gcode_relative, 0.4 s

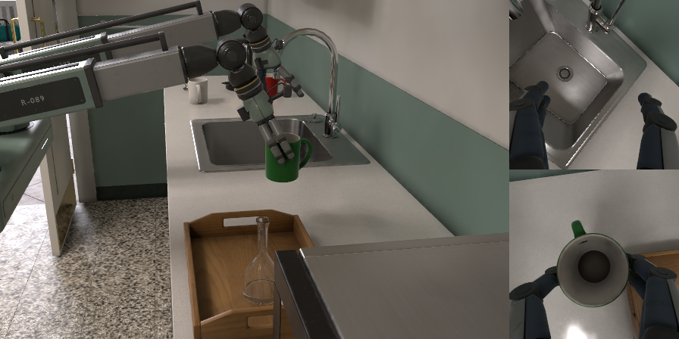R 732 -170 167, 47 -3 -88, -7 -100 0, 69, tips 0 -45 145, 12 41 147, -12 42 147. L 812 256 197, 40 16 -90, 60 -79 13, 126, tips 0 75 145, 12 -73 147, -12 -74 147. Camera 479 -1337 582, 15 92 -36, 99 -16 1

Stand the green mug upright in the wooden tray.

T1 G91 G1 X-48.2 Y-81.8 Z0.7 A-0.2 B0.1 C-9.9 S54.6
T2 G91 G1 X0.0 Y-0.1 Z0.0
